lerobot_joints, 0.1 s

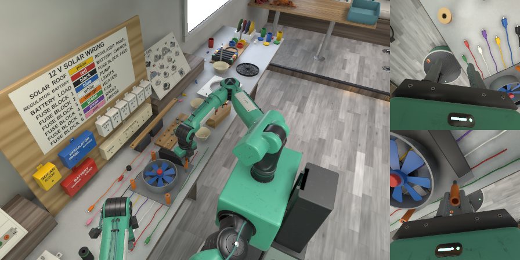R joints 94 44 -98 126 89 -84 102, 444 -149 100, 0 0 -100, -34 -94 0, 21. L joints 115 74 -102 131 103 -95 -74, 408 335 208, 0 1 -100, 76 -65 -1, 56. Torso joints 590. Base. Camera 14 584 1160, 33 -63 -70, -88 -47 1
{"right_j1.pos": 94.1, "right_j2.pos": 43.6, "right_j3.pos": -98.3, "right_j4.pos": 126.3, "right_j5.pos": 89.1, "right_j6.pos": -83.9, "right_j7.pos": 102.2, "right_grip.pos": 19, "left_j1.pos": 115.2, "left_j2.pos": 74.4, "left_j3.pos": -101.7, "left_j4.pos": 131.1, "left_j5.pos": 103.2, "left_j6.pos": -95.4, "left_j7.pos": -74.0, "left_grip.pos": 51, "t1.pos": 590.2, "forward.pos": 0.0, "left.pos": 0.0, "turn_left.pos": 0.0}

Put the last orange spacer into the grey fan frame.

{"right_j1.pos": 91.8, "right_j2.pos": 43.4, "right_j3.pos": -99.9, "right_j4.pos": 125.9, "right_j5.pos": 85.9, "right_j6.pos": -82.3, "right_j7.pos": 102.4, "right_grip.pos": 10, "left_j1.pos": 115.4, "left_j2.pos": 74.4, "left_j3.pos": -101.6, "left_j4.pos": 131.0, "left_j5.pos": 103.4, "left_j6.pos": -95.6, "left_j7.pos": -74.0, "left_grip.pos": 51, "t1.pos": 588.8, "forward.pos": 0.0, "left.pos": 0.0, "turn_left.pos": 0.0}
